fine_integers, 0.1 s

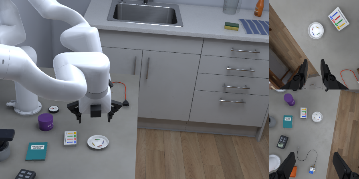R 383 -138 1089, -1 35 -94, 100 8 1, 89. L 407 149 1002, 22 -11 -97, -77 59 -24, 34. Camera 401 -1117 1787, 9 85 -51, 100 -7 7
38339,-13837,108877,-19437,-21062,-3663,8900,40668,14931,100225,-13222,26691,-2928,3353

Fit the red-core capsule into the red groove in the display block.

38344,-13873,108871,-19433,-21057,-3661,8900,40865,11206,95196,-10339,27090,-3580,867
